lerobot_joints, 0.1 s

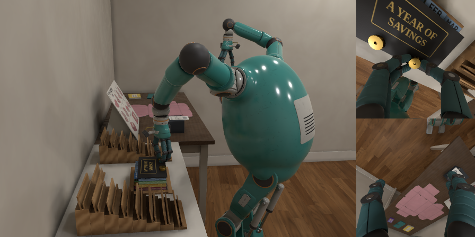R joints 107 95 -58 109 116 -110 -45, 386 -343 368, 1 0 -100, 0 100 0, 126, tips 0 -75 146, 12 74 147, -12 74 147. L joints 86 131 -107 142 -98 54 13, 200 440 79, 0 0 -100, 96 -27 0, 18, tips 0 18 145, 12 -17 146, -12 -17 146. Torso joints 451. Base. Camera -577 1273 576, 61 -74 -28, -77 -64 1
{"right_j1.pos": 106.8, "right_j2.pos": 95.2, "right_j3.pos": -57.8, "right_j4.pos": 109.0, "right_j5.pos": 115.7, "right_j6.pos": -110.1, "right_j7.pos": -44.9, "right_grip.pos": 100, "right_thumb_x.pos": 0.0, "right_thumb_y.pos": -74.9, "right_thumb_z.pos": 145.6, "right_index_x.pos": 11.5, "right_index_y.pos": 73.6, "right_index_z.pos": 146.7, "right_middle_x.pos": -11.5, "right_middle_y.pos": 73.6, "right_middle_z.pos": 146.7, "left_j1.pos": 86.1, "left_j2.pos": 131.4, "left_j3.pos": -107.4, "left_j4.pos": 142.5, "left_j5.pos": -98.3, "left_j6.pos": 53.7, "left_j7.pos": 13.1, "left_grip.pos": 14, "left_thumb_x.pos": 0.0, "left_thumb_y.pos": 17.7, "left_thumb_z.pos": 144.7, "left_index_x.pos": 11.5, "left_index_y.pos": -17.1, "left_index_z.pos": 146.5, "left_middle_x.pos": -11.5, "left_middle_y.pos": -16.7, "left_middle_z.pos": 146.0, "t1.pos": 450.8, "forward.pos": 0.0, "left.pos": 0.0, "turn_left.pos": 0.0}

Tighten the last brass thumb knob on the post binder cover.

{"right_j1.pos": 106.8, "right_j2.pos": 95.1, "right_j3.pos": -57.8, "right_j4.pos": 109.0, "right_j5.pos": 115.7, "right_j6.pos": -110.0, "right_j7.pos": -44.9, "right_grip.pos": 100, "right_thumb_x.pos": 0.0, "right_thumb_y.pos": -74.9, "right_thumb_z.pos": 145.6, "right_index_x.pos": 11.5, "right_index_y.pos": 73.6, "right_index_z.pos": 146.8, "right_middle_x.pos": -11.5, "right_middle_y.pos": 73.6, "right_middle_z.pos": 146.8, "left_j1.pos": 83.9, "left_j2.pos": 131.3, "left_j3.pos": -105.7, "left_j4.pos": 142.6, "left_j5.pos": -98.0, "left_j6.pos": 52.8, "left_j7.pos": -14.2, "left_grip.pos": 2, "left_thumb_x.pos": 0.0, "left_thumb_y.pos": 6.8, "left_thumb_z.pos": 140.7, "left_index_x.pos": 11.5, "left_index_y.pos": -7.6, "left_index_z.pos": 143.5, "left_middle_x.pos": -11.5, "left_middle_y.pos": -9.4, "left_middle_z.pos": 143.9, "t1.pos": 450.8, "forward.pos": 0.0, "left.pos": 0.1, "turn_left.pos": 0.0}
